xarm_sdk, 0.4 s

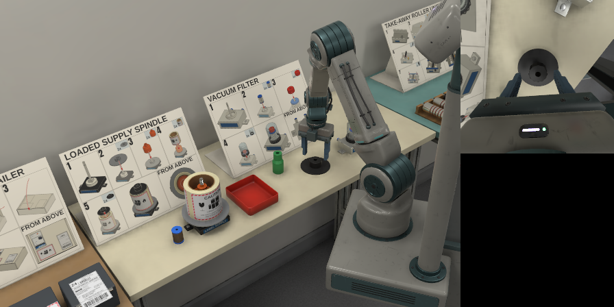R 335 -308 52, 0 0 -100, -99 13 0, 68. Base. Camera -48 1205 1133, 35 -75 -56, -92 -37 -8
arm.set_servo_cartesian([334.6, -307.6, 51.7, -179.7, 0.2, -97.6])
arm.set_gripper_position(525)
base.move(0.0, 0.0, 0.0)

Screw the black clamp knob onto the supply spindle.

arm.set_servo_cartesian([333.6, -303.7, 26.1, -179.7, 0.2, -102.9])
